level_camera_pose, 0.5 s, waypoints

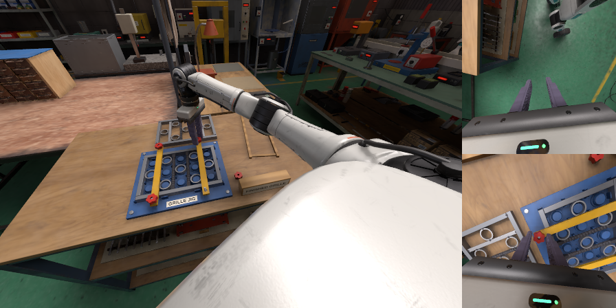R -145 426 524, 0 100 0, -29 0 -96, 38. L -483 310 -177, 0 100 0, 60 0 -80, 38. Base. Head -43 45. Camera 1336, 0 70 71, 100 0 0
R464606381500600500471500404038 L379577206500600500560500420038 B500500500 E500500

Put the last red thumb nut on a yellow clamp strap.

R468598377500600500479500402046
